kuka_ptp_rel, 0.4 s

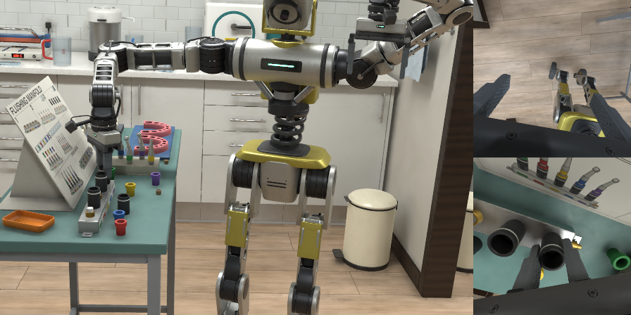R joints 79 76 -90 100 -95 79 63, 404 -406 65, 0 0 -100, -62 -78 0, 29. L joints -13 130 43 106 135 -99 40, 338 272 389, 0 0 -100, 0 -100 0, 110. Torso joints 473. Base. Camera 1832 334 626, -92 -24 -30, -27 96 5

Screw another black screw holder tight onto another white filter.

R: PTP_REL {A1 1.78, A2 0.04, A3 -2.04, A4 -0.04, A5 0.48, A6 -0.45, A7 50.78}
R: GRIP(0.0)
L: PTP_REL {A1 0.01, A2 0.06, A3 0.04, A4 -0.10, A5 0.05, A6 -0.07, A7 -0.02}
